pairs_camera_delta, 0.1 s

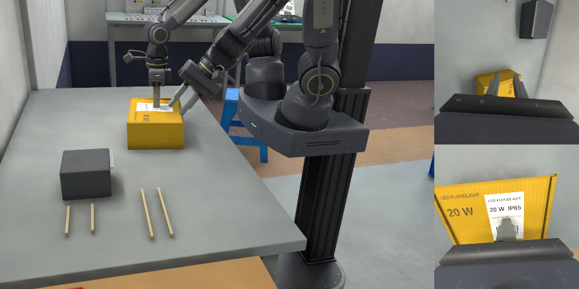R -195 -132 1296, -6 91 41, -15 -41 90, 0. L -108 -104 1104, -65 73 23, -74 -55 -38, 28. Base. Camera 523, 6 -91 -41

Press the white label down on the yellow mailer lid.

R: position x=+18 y=-10 z=-2 rotation rx=+0.0 ry=+0.0 rz=-0.1 grip=+1 | L: position x=-5 y=+6 z=-27 rotation rx=+0.3 ry=+1.2 rz=-2.5 | base forward=+0 left=+0 turn_left=+0.0
